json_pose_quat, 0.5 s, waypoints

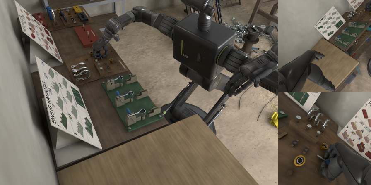R 393 -469 0, 0 0 -100, 96 -28 0, 5, tips 18 32 106, 18 62 108, 6 43 74, -10 41 66, -21 39 60. L 325 365 312, 0 0 -100, -87 49 0, 96, tips 15 12 123, 21 -106 124, 4 -106 125, -13 -107 122, -28 -104 102. Base. Camera 999 546 861, -48 -52 -71, -75 67 2
{"right": {"position": [0.393, -0.469, 0.000], "rotation": [0.001, -0.799, -0.601, 0.002], "gripper": 0.005, "thumb": [0.018, 0.032, 0.106], "index": [0.018, 0.062, 0.108], "middle": [0.006, 0.043, 0.074], "ring": [-0.010, 0.041, 0.066], "little": [-0.021, 0.039, 0.060]}, "left": {"position": [0.325, 0.365, 0.312], "rotation": [0.000, 0.505, -0.863, -0.001], "gripper": 0.096, "thumb": [0.015, 0.012, 0.123], "index": [0.021, -0.106, 0.124], "middle": [0.004, -0.106, 0.125], "ring": [-0.013, -0.107, 0.122], "little": [-0.028, -0.104, 0.102]}, "base": [0.000, 0.000, 0.000]}

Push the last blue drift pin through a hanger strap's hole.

{"right": {"gripper": 0.000, "thumb": [0.018, 0.035, 0.106], "index": [0.019, 0.054, 0.107], "middle": [0.006, 0.043, 0.073], "little": [-0.021, 0.039, 0.059]}, "left": {"rotation": [0.001, 0.505, -0.863, -0.001]}}
